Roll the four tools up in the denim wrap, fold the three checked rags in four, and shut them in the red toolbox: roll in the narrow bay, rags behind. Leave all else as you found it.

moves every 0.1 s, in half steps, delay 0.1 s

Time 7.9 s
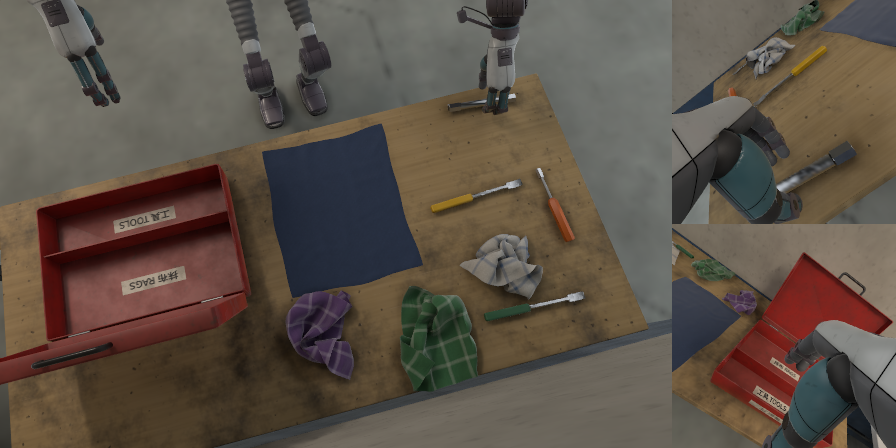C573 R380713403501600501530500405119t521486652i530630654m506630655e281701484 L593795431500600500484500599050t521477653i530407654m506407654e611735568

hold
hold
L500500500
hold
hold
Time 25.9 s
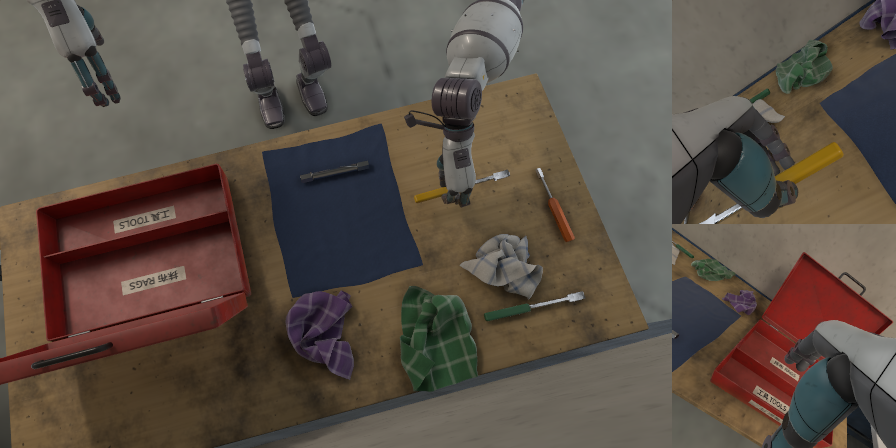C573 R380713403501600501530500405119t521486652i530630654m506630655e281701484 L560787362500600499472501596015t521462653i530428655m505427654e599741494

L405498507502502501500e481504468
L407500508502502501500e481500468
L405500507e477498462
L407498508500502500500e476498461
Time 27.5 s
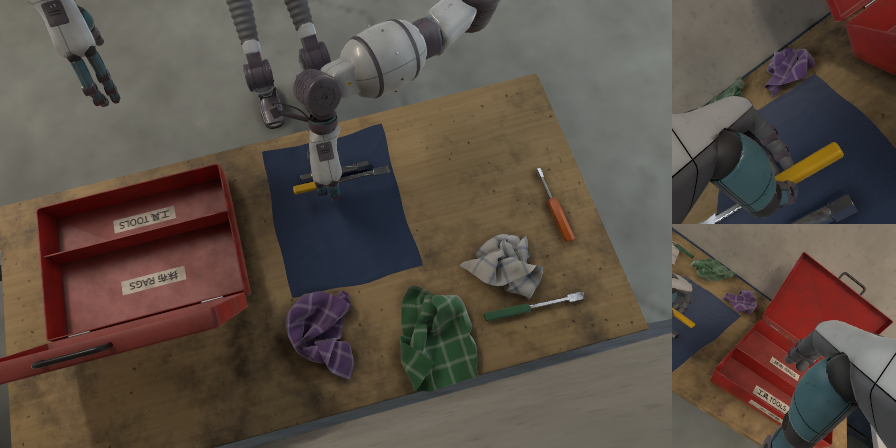C573 R379713403501600501530500405119t521486652i530630654m506630655e281701484 L486788368500600500477500597015t521462653i530428655m505427654e575742462

L487538501
L496540502
L499534502
L500526500
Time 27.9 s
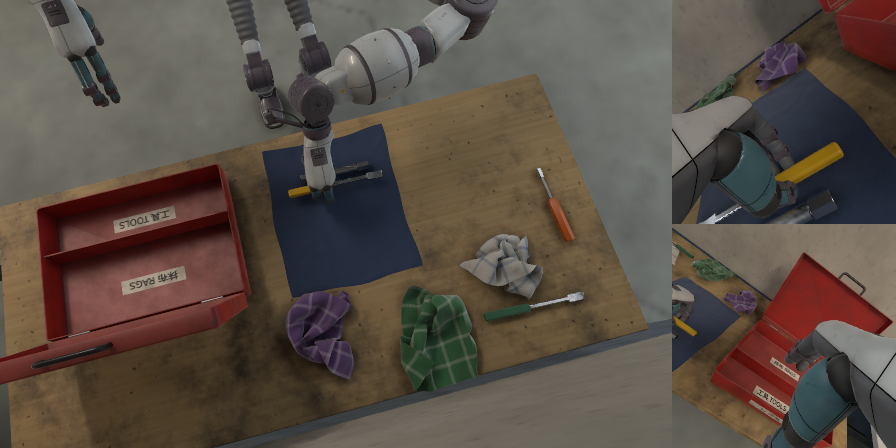C573 R380713403501600501530500405119t521486652i530630654m506630655e281701484 L483796368500600500477500597015t521462653i530428655m505427654e572746461

L501514498e501502503
L500508500e500496500
hold
hold
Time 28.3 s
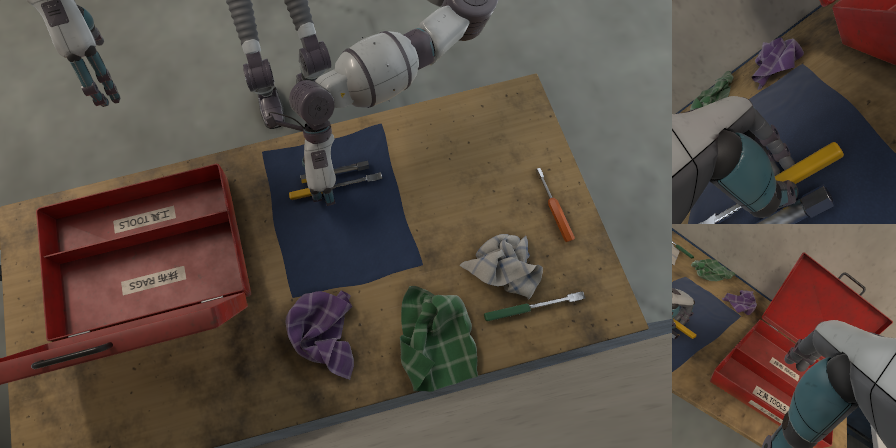C573 R380713403501600501530500405119t521486652i530630654m506630655e281701484 L483799368500600500477500597015t521462653i530428655m505427654e572747461

hold
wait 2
Lt501490498i499507498m500504499
Lt499500500i500501500m500501500
Lt500501500i500499500m500499500
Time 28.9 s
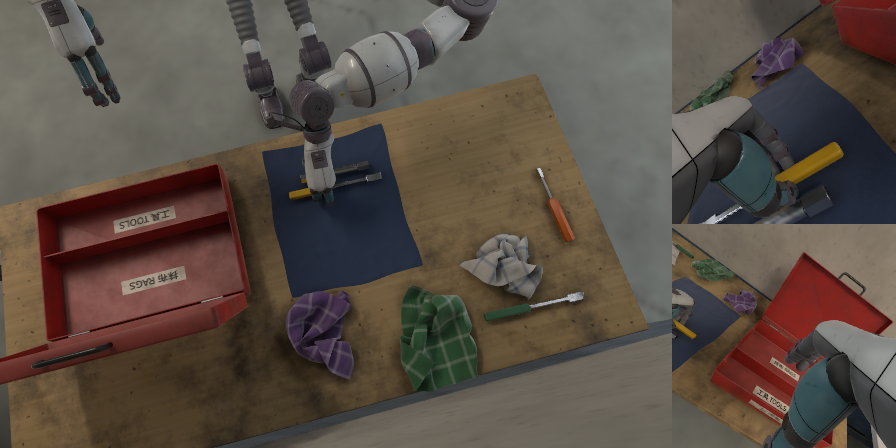C573 R380713403501600501530500405119t521486652i530630654m506630655e281701484 L483799368500600500477500597015t521463653i530427655m505427655e572748461

hold
Lt500500499i500499500m500499500
Li500499500m500498500
Lt500503500i500496500m500496500
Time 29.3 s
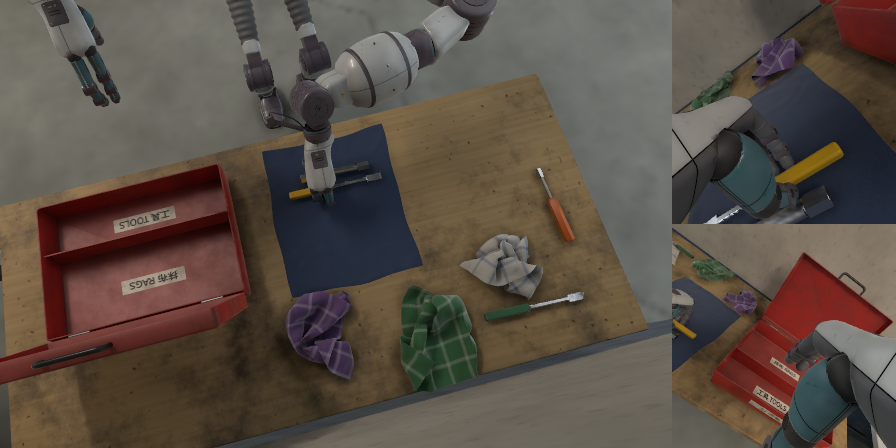C573 R380713403501600501530500405119t521486652i530630654m506630655e281701484 L483799368500600500477500597019t521465653i530425655m505425655e572747461

Lt500504500
hold
Lt500502500
Lt501500500
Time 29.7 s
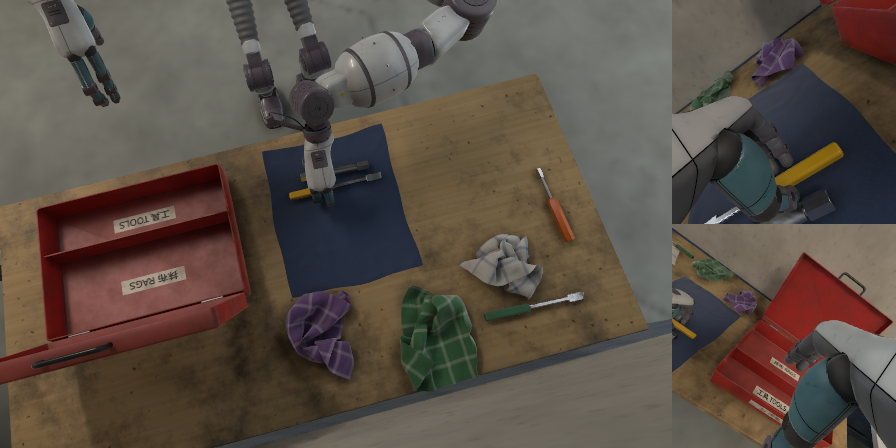C573 R380713403501600501530500405119t521486652i530630654m506630655e281701484 L483799368500600500477500597026t521468653i530422655m505422655e572747461

Lt500499500
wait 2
L500494500i500497500m500498500
L500486500t500499501
L500474500t500498501
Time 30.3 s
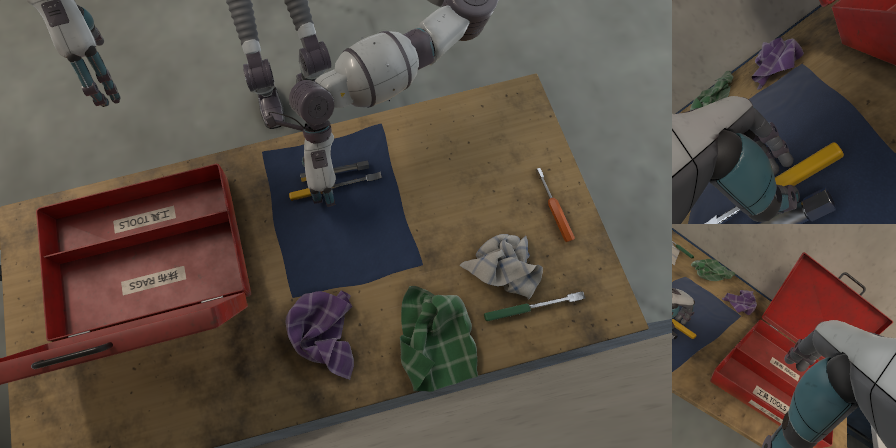C573 R380713403501600501530500405119t521486652i530630654m506630655e281701484 L483798368500600500477500597026t521467653i530420655m505421655e572747461

L502464501
L504454501
L507450500500502500500
L519454501500506500500e516468511
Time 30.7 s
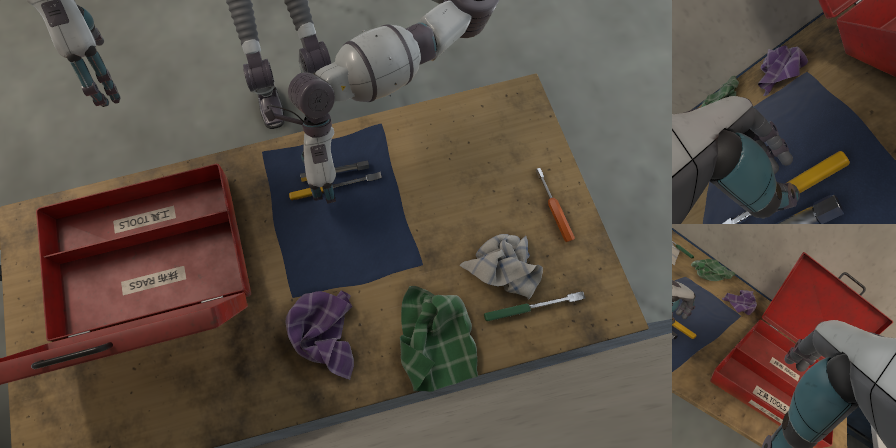C573 R380713403501600501530500405119t521486652i530630654m506630655e281701484 L484791368500600500477500597026t521465654i530419655m505420655e573744461

L537462503501510498500e527474524
L558472504500516500500e542484541
L574482505502520501500e553494554
L588488507502522501500e559496565
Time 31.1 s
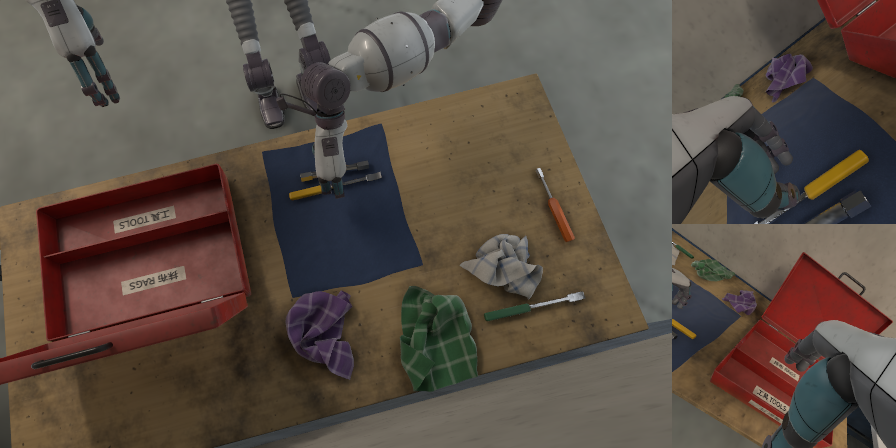C573 R379713403501600501530500405119t521486652i530630654m506630655e281701484 L492783369500600500486500599026t521465654i530419655m505420655e578740465

L590488506500522500500e555498565
L590486506499522502500e554496569
L589492508500524500500
L590490506500524500500
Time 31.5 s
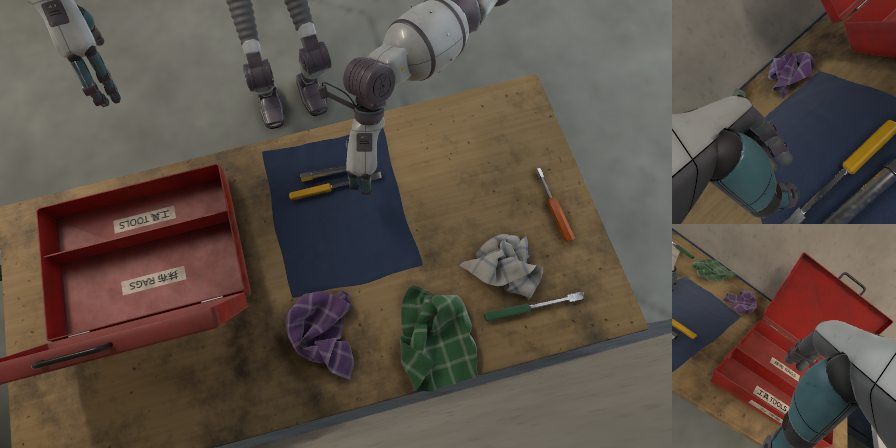C573 R380713403501600501530500405119t521486652i530630654m506630655e281701484 L510781371500600500502500600026t521465654i530419655m505420655e589739478

L590490506500524500500
L590490506500522500500e535496558
L590490506502522501500
L590488506502524501500
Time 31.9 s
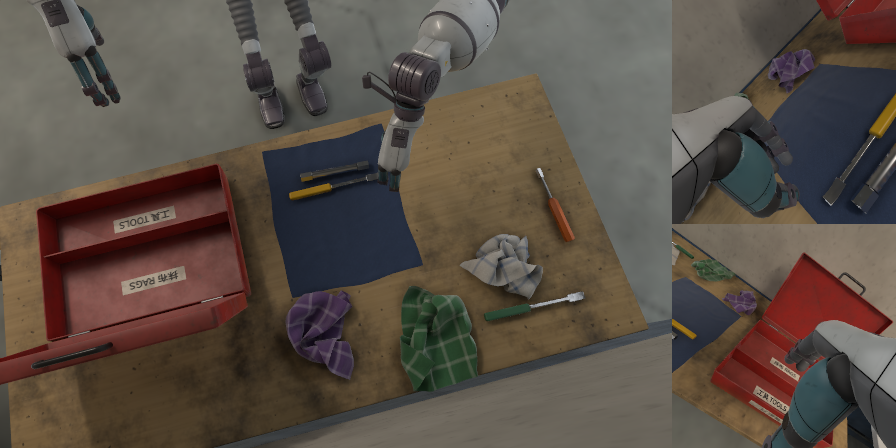C573 R380713403501600501530500405119t521486652i530630654m506630655e281701484 L529779372501600500519500598026t521465654i530419655m505420655e597739491

L590490506500524500500
L590490506500524500500
L590490506500522500500e514498529
L590490506500522500500e512494525
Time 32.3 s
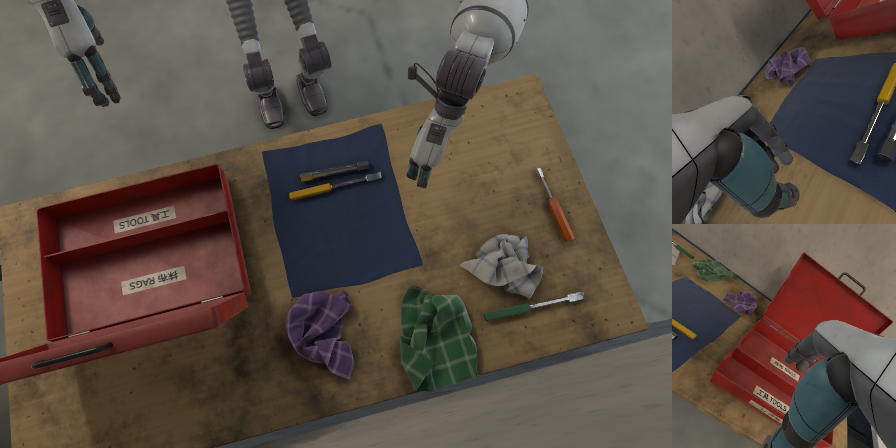C573 R380713403501600501530500405119t521486652i530630654m506630655e281701484 L547776374500600500536500593026t521465654i530419655m505420655e601739499

L588490507500522500500e510498521
L580490507500522500500e505502513
L570492504501518498500e503502507
L549494502501514498500e501500503
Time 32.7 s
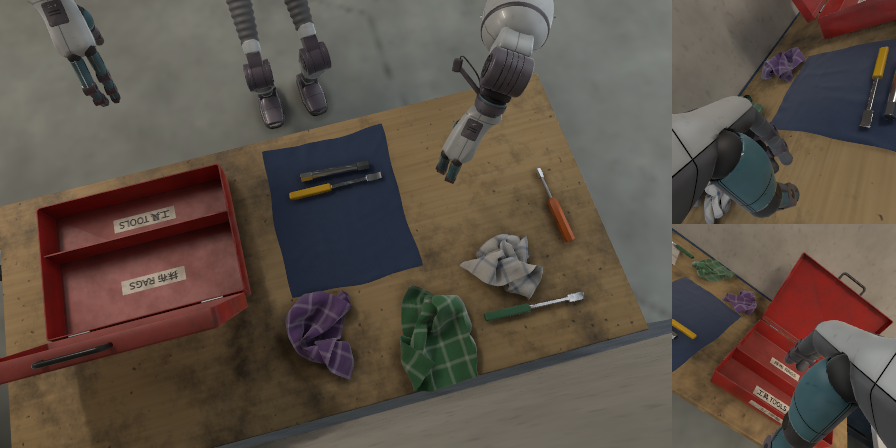C573 R380713403501600500530500405119t521486652i530630654m506630655e281701484 L564774375500600500550501587026t521465654i530419655m505420655e604739504

L530498502500508500500
L513498502500504500500
hold
hold
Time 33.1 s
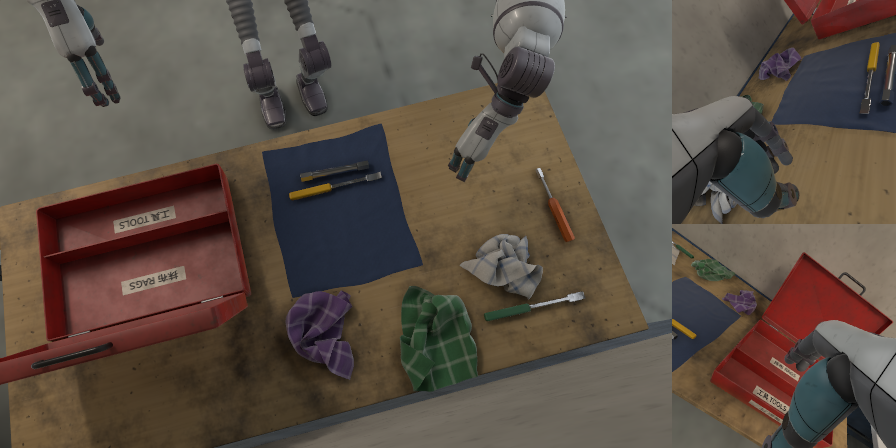C573 R380713403501600501530500405119t521486652i530630654m506630655e281701484 L570774376500600500554500584026t521465654i530419655m505420655e604740505

hold
B504502500
B515507500
B529513500
B542519500
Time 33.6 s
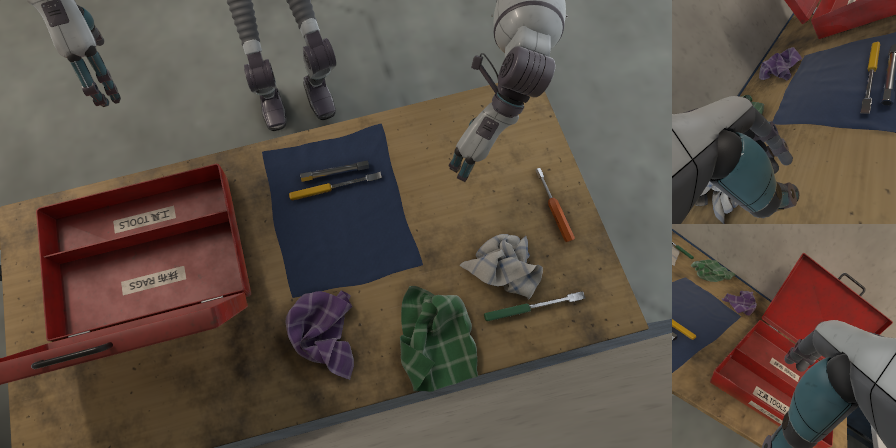C573 R380712402501600500530500405119t521486652i530630654m506630655e282701482 L571773375500600499554500584026t521465654i530419655m505420655e605739503

B549522500
B549522500
B540519500
B527513500
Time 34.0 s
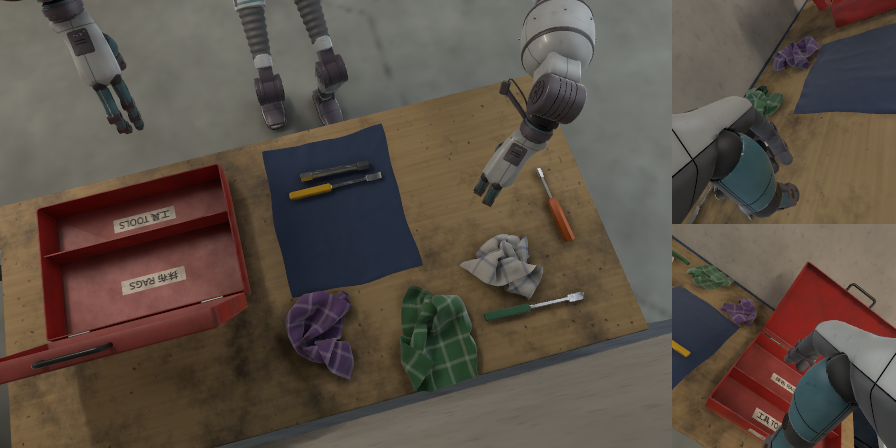C573 R395713385501600501530501405119t521486652i530630654m506630655e296701468 L586775359500600500554500584026t521465654i530419655m505420655e619739488

hold
hold
hold
hold
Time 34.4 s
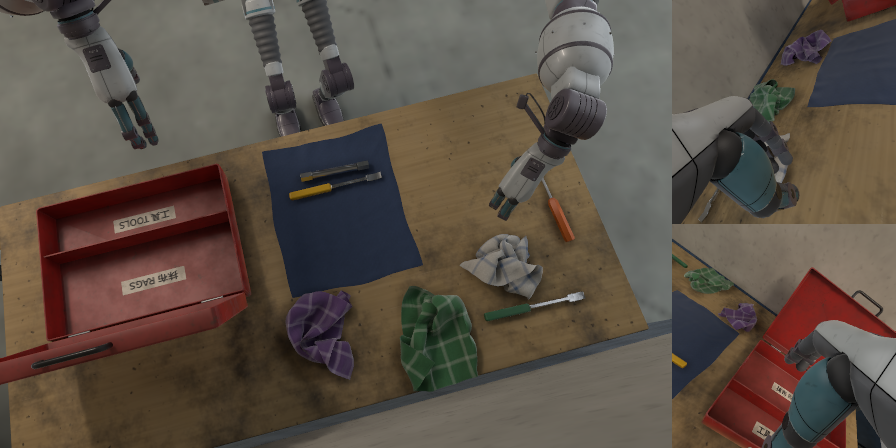C573 R400713380500600501530501405119t521486652i530630654m506630655e301701462 L590774354500600500554500584026t521465654i530419655m505420655e624739483

hold
hold
hold
hold
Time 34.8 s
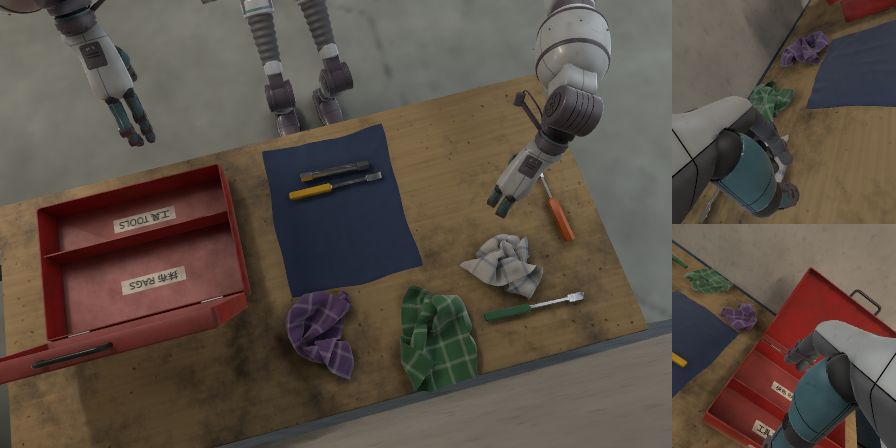C573 R400713380501600501530500405119t521486652i530630654m506630655e301701462 L590774354500600500554500584026t521465654i530419655m505420655e624739483

hold
hold
Lt500499500i500501500
L507502500500504500500t500502500i500498500m501497500
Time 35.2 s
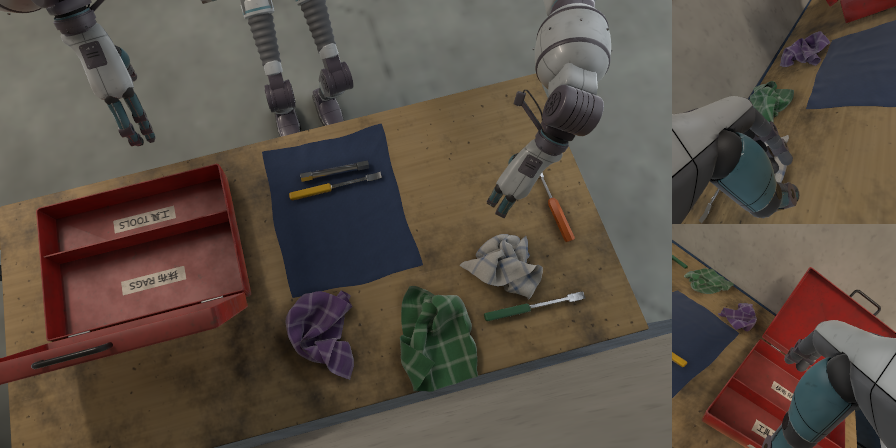C573 R400713381501600501530500405119t521486652i530630654m506630655e301701462 L590774354500600500554500584026t521465654i530419655m505420655e624739483

L514502500500508500500t500506500i500494500m501493500
L529506500500516500500t500510500i500491500m500490500
L543508501500522500500t500511500i500489500m500489500
L559512499500528500500t500510500i500491500m500491500
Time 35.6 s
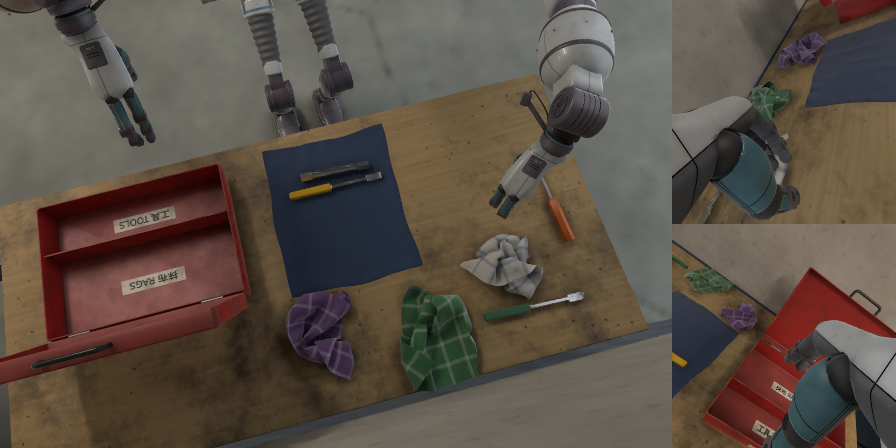C573 R400713381501600501530500405119t521486652i530630654m506630655e301701462 L593774354500600500559500581036t521470654i530414655m506413655e623740482

L564512498500532500500
L566516499503534499500
L566514499503536499500e480496459
L566512499501536498500
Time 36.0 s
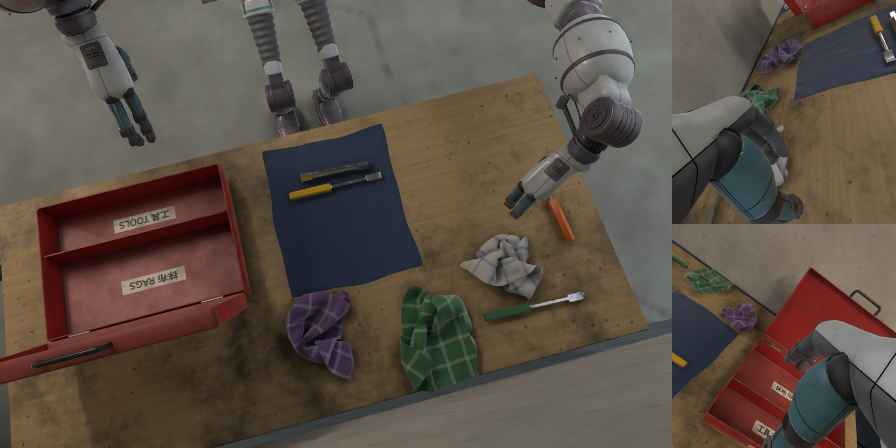C573 R400713381501600500530500405119t521486652i530630654m506630655e301701462 L607777354499600500577501564055t521480654i530405655m506404655e620742475

L569512499501534498500
L568514501501534498500
L564514498501534498500
L558516497502530497500
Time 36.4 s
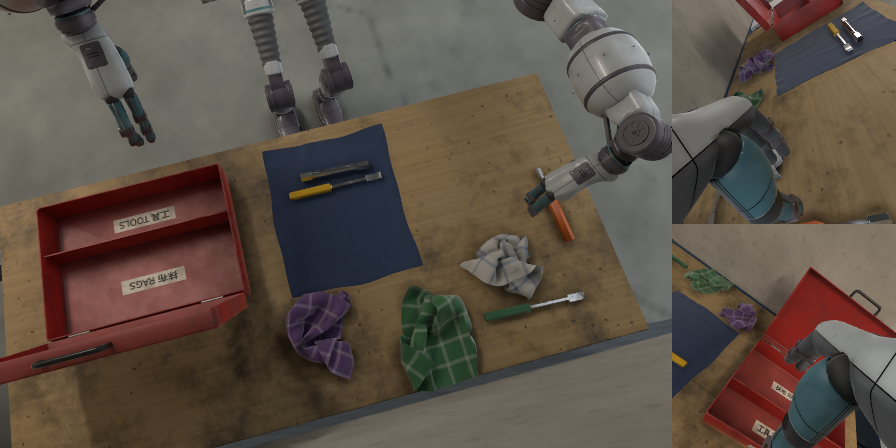C573 R400713381501600500530500405119t521486652i530630654m506630655e301701462 L619780354499600499589501545055t521480654i530405655m506404655e616741467

L550520498502526497500
L533528501502518497500
L522534500502510497500
L510536500
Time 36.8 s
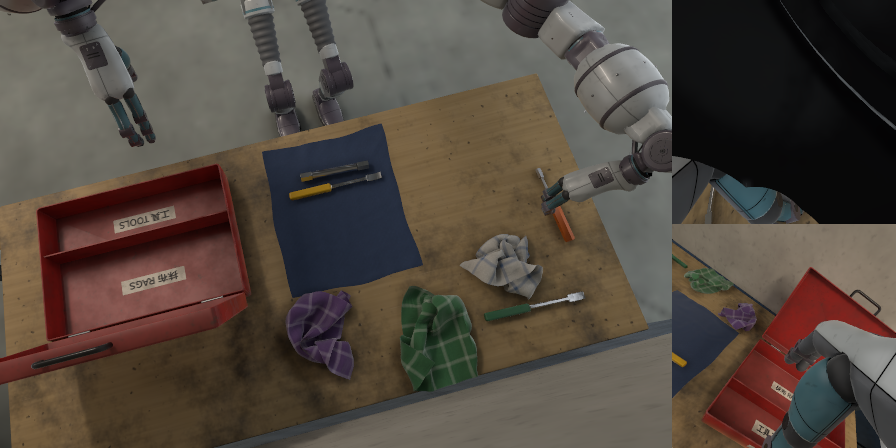C573 R400713380501600501530500405119t521486652i530630654m506630655e301701462 L630785354499600500596501527055t521480654i530405655m506404655e607740453

L503534499501502498500
L500526500
L500518500
hold
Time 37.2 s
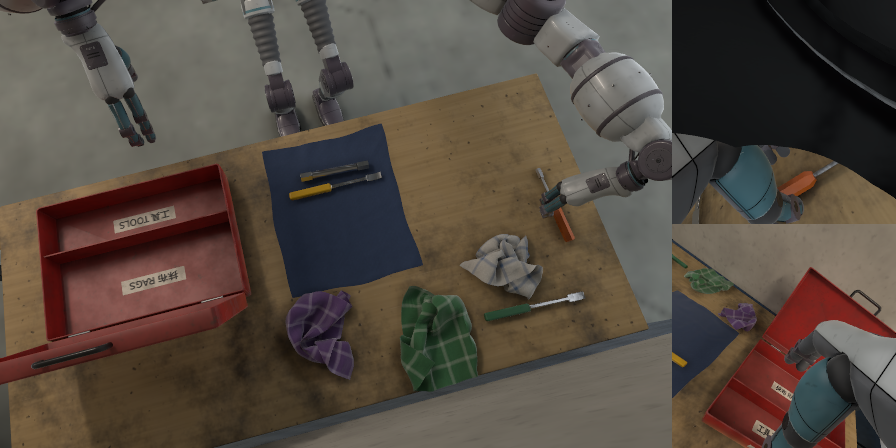C573 R400713381501600501530500405119t521486652i530630654m506630655e301701462 L631791354499600500597501526055t521480654i530405655m506404655e606741452

hold
hold
hold
L500502500
L500506500
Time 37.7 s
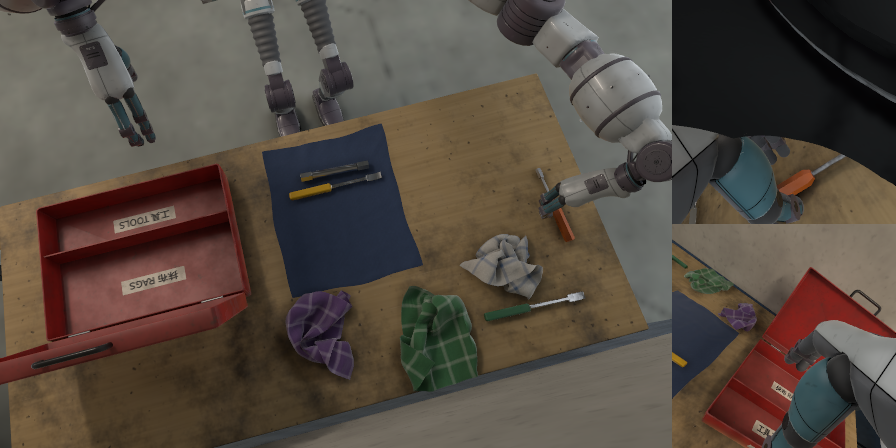C573 R400713381501600501530500405119t521486652i530630654m506630655e301701462 L631792354500600500597500526055t521480654i530405655m506404655e606742453

L500512500
L501516498
L501522498
L500524500e501504506
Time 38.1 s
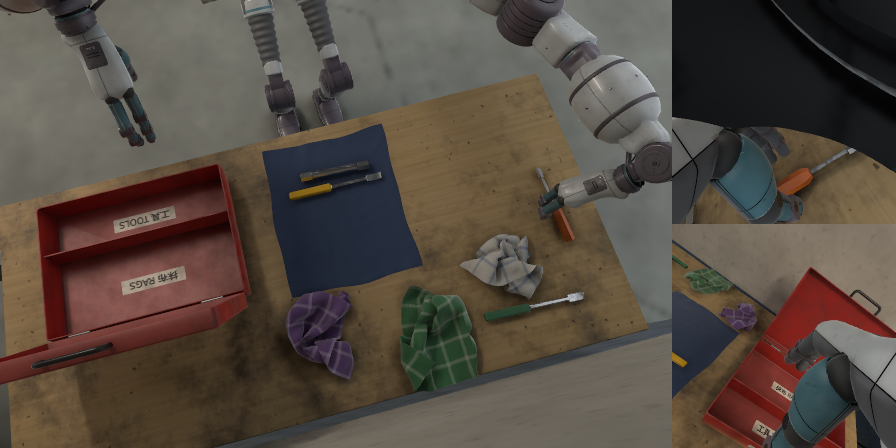C573 R400713381501600501530500405119t521486652i530630654m506630655e301701462 L631794354500600500597500526055t521480654i530405655m506404655e606743452

L502524501
L502518501
L500514500498500499500
L500508500
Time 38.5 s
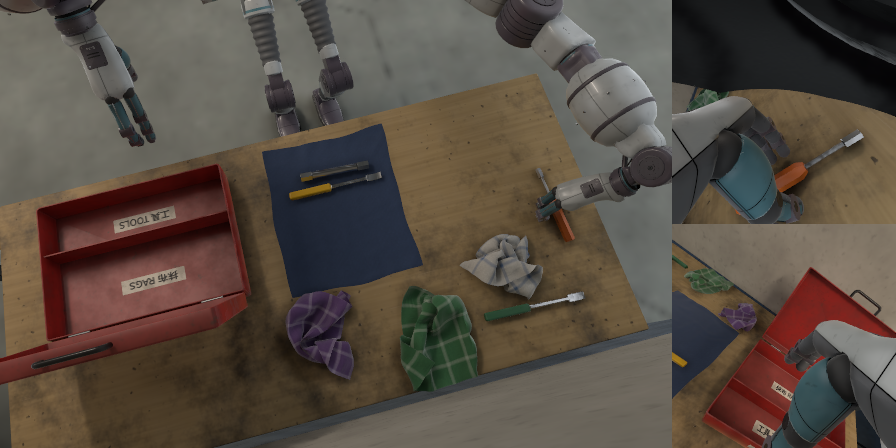C573 R400713381501600501530500405119t521486652i530630654m506630655e301701462 L631798354500600500597500526055t521480654i530405655m506404655e605744452

L502504501
hold
hold
Lt500494500i500505500m500504500
Lt500492500i500507500m500506500
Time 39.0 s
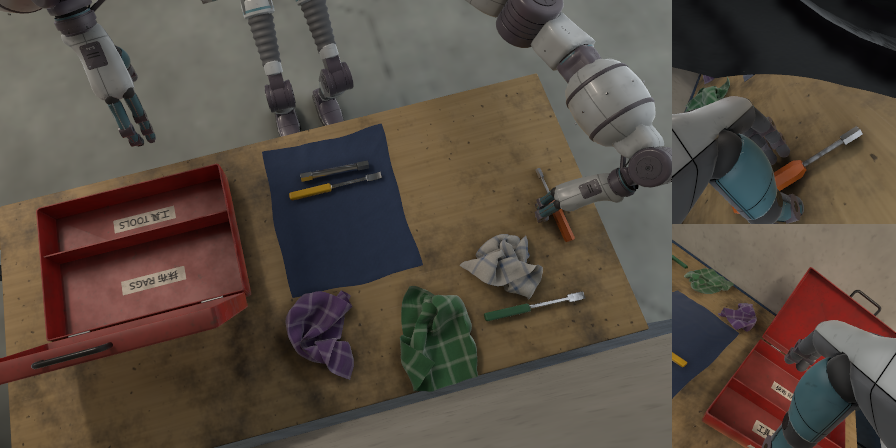C573 R400713381501600501530500405119t521486652i530630654m506630655e301701462 L631799354500600500597500526055t521480654i530405655m506404655e606745453

hold
Lt500495500i500507500m500506500
Lt500495500i500507500m500506500
Li500507500m500506500
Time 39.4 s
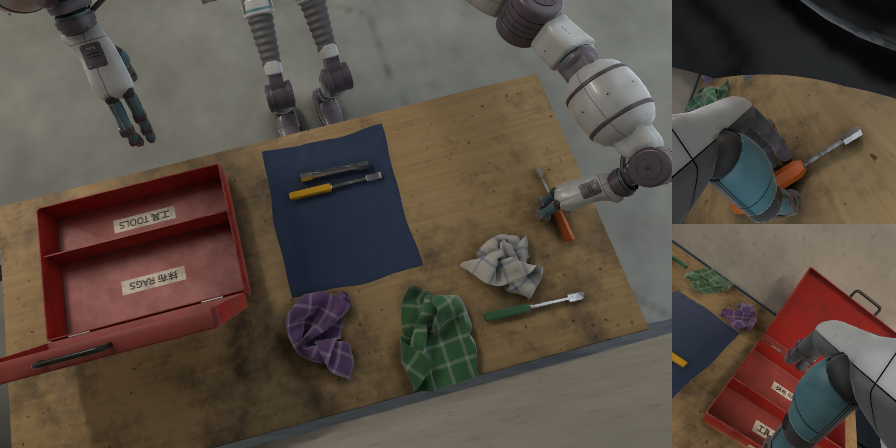C573 R400713381501600501530500405119t521486652i530630654m506630655e301701462 L631799354500600500597500526040t521472654i530412655m506411655e606745453

Lt500495500i500507500m500506500
Lt500495500i500507500m500506500
Lt500495500i500507500m500506500
Lt500495499i500508499m500506499
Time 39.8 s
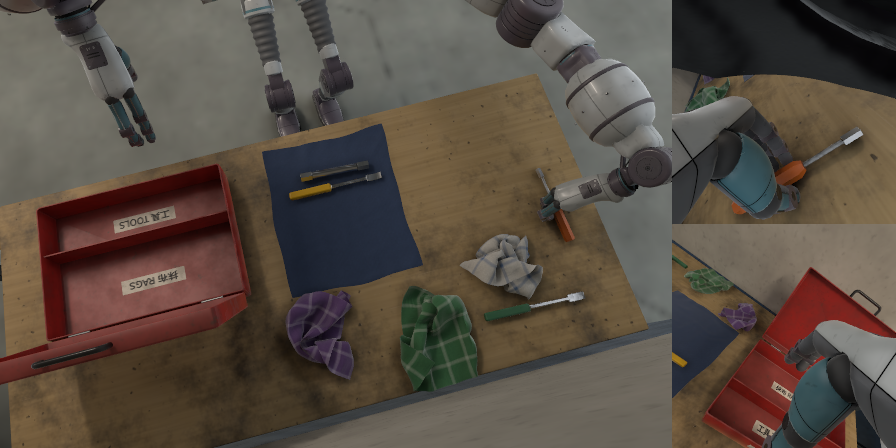C573 R400713381501600501530500405119t521486652i530630654m506630655e301701462 L631799354500600500597500526027t522467654i530421655m506419655e606745453

Lt500498499i500503499m500506499
Lt500499499m500506499
Li500502499m500499500
Lt501490498i499507498m500500499
